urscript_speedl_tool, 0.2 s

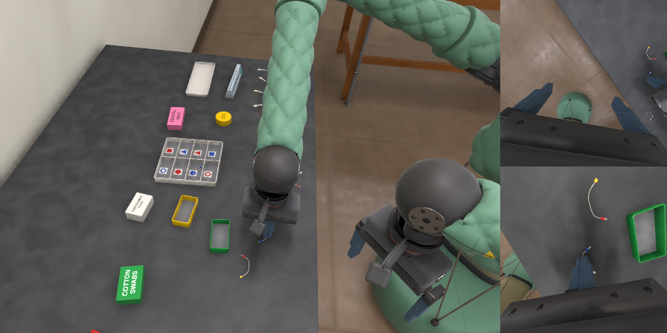R 69 709 464, 0 100 0, -99 0 13, 0. L 227 535 267, 0 100 0, -53 0 85, 110. Camera 721, 3 73 68, 100 -4 0

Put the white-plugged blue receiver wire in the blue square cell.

speedl(in_tool([0.002, 0.001, -0.036, 0.00, 0.00, 0.00]), a=5) # right
rq_move(255) # right
speedl(in_tool([0.000, 0.000, 0.000, 0.00, 0.00, 0.00]), a=5) # left
rq_move(0) # left
